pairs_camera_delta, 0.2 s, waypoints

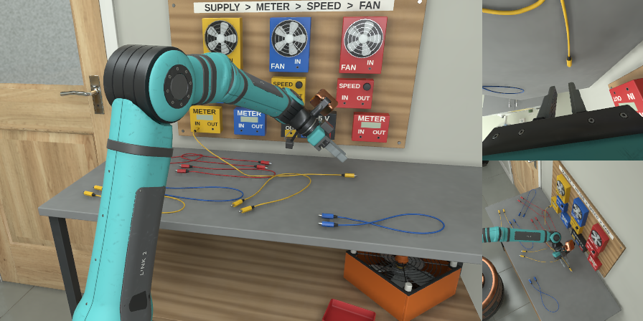R 296 -15 1144, 76 64 16, 12 -37 92, 24. Camera 499, -2 -93 -37

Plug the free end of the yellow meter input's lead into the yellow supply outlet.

position x=+11 y=+12 z=+7 rotation rx=-0.1 ry=+2.6 rz=+0.6
